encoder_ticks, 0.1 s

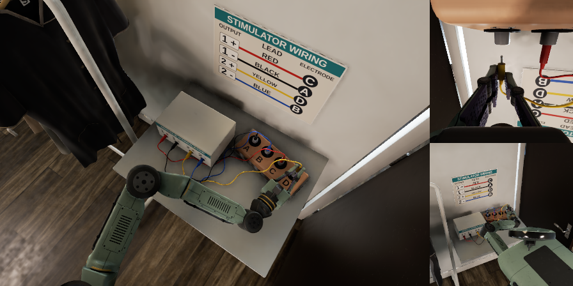R joints -10 107 113 101 -3 -68 63, 867 -384 107, 94 -34 0, 34 94 0, 11. Torso joints 591. Base. Camera 441 -267 1020, 39 19 -90, 44 -90 0
1939,3263,3329,3200,2016,1277,2768,11,591,0,0,2048

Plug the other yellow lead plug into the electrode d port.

1940,3262,3331,3198,2019,1277,2767,0,591,0,0,2048
